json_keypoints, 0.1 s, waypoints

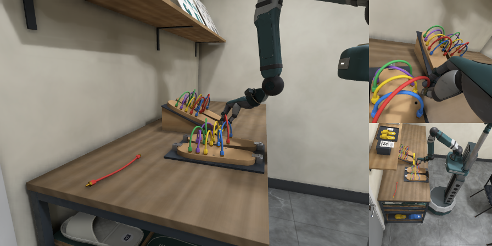R 510 -36 82, 33 27 -90, 82 -55 14, 2, tips 16 38 125, 24 53 125, 6 56 126. Base. Camera 219 822 307, 48 -84 -25, -87 -50 1
{"arm": {"points": [470.3, -68.5, 190.1, 501.1, -29.8, 80.2, 519.3, -41.9, 83.2], "thumb": [15.8, 37.8, 124.5], "index": [23.9, 53.4, 125.4], "middle": [5.6, 56.5, 125.5]}, "base": [0.0, 0.0, 0.000]}

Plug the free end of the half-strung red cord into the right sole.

{"arm": {"points": [465.2, -59.9, 170.5, 500.4, -18.6, 63.1, 516.6, -30.0, 65.9], "thumb": [16.0, 48.9, 121.1], "index": [22.5, 47.9, 124.1], "middle": [6.1, 50.9, 122.6]}, "base": [-0.1, 0.0, 0.000]}
